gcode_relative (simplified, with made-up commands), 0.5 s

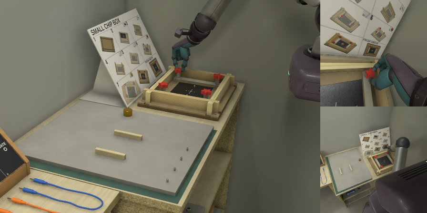R 585 -336 75, -1 1 -100, 83 -56 -1, 9, tips 13 31 123, 15 64 125, 7 45 62, -10 42 56, -22 42 51. Base. Camera 133 1230 630, 29 -86 -41, -94 -34 4

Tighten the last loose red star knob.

G91 G1 X-0.8 Y3.0 Z0.6 A-0.2 B-0.1 C-24.9 S0.0
